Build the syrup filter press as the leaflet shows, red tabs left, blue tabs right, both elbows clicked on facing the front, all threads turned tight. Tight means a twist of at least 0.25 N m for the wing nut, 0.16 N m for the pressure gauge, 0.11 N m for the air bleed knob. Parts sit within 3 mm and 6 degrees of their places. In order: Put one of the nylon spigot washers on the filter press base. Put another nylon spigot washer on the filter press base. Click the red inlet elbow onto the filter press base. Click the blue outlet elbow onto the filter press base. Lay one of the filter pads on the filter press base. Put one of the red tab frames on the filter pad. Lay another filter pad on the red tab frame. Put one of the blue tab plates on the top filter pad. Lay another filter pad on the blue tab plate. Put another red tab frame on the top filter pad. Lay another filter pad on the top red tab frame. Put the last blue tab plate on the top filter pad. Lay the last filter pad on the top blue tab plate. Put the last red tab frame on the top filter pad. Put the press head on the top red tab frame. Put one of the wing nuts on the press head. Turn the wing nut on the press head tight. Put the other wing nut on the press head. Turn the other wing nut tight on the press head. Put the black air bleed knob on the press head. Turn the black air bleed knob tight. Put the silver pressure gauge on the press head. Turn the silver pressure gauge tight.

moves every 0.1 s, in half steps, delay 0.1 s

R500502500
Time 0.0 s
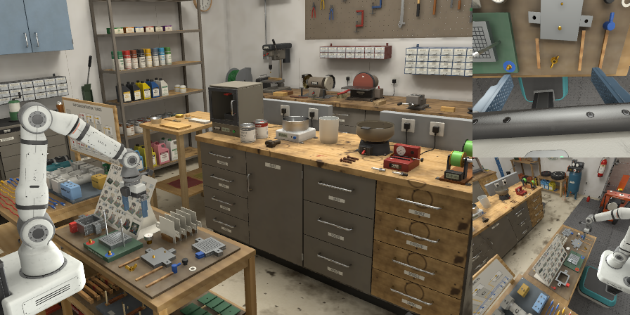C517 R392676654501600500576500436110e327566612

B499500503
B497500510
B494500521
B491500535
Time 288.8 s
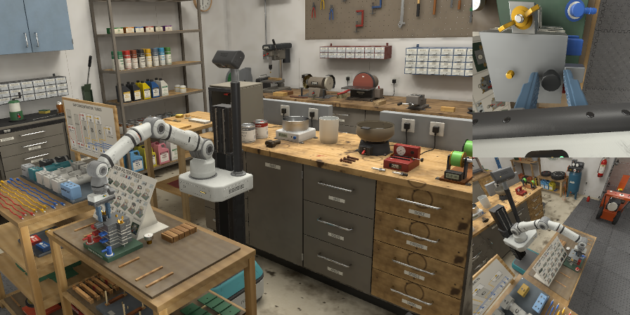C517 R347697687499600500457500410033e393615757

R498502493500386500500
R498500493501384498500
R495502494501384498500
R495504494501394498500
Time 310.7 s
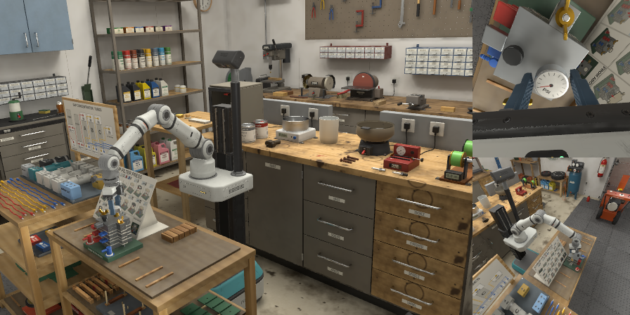C517 R357693697501600500495500600051e399600764

R497502498500384500500
R498502496500386500500
R496502495501386498500
R496504495500386500500
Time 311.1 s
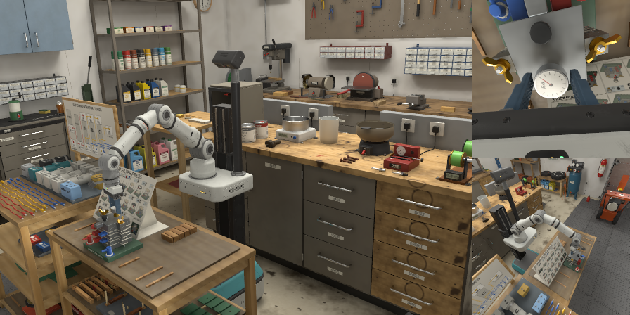C517 R357693697500600501423500564051e399600764

R496504495500386500500
R498502496500386500500
R497502498501384498500
R497502498500384497500
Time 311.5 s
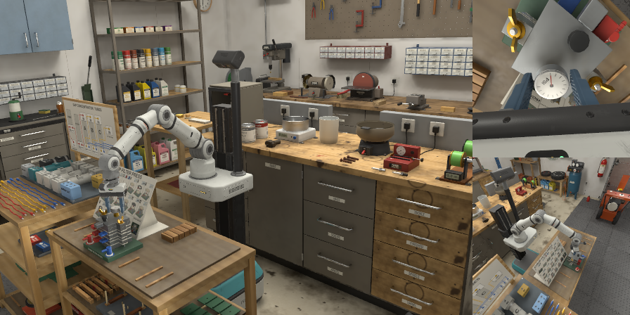C517 R357693697500600501400500498051e399600764

R496502495498386499500
R496502495500386500500
R498502496500386500500
R498504496500386500500
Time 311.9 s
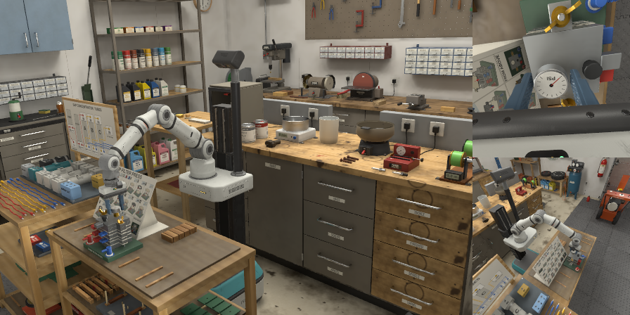C517 R357693697499600501434500425051e400600764

R495502496498386499500
R496502495500384500500
R496502495500386500500
R498504496500386500500
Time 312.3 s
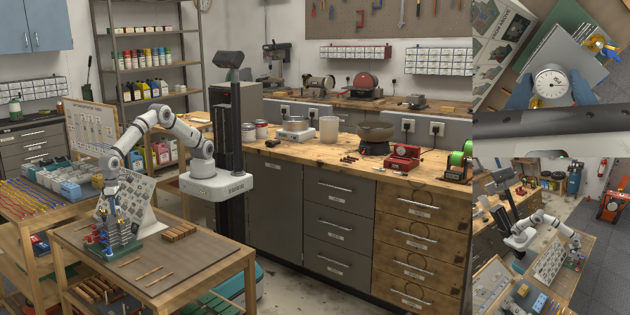C517 R357693697499600500520500402051e400600764

R498502496498394499500
R498502496498430499500
R496502495500472500500
hold
